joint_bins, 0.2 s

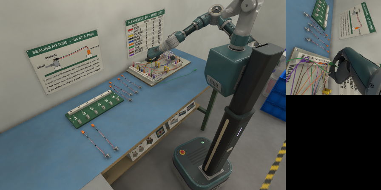R joints 112 3 -115 100 54 -36 36, 519 225 960, 52 -4 -86, 16 99 5, 0, tips 19 35 106, 19 55 107, 7 45 63, -10 43 56, -22 42 51. Torso joints 643. Base. Camera -473 777 1608, 68 -33 -65, -45 -90 -1

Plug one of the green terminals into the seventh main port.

107 134 129 131 69 129 133 0 128 131 126 128 126 127 128 128 128 128 128 128 128 128 128 128 128 128 128
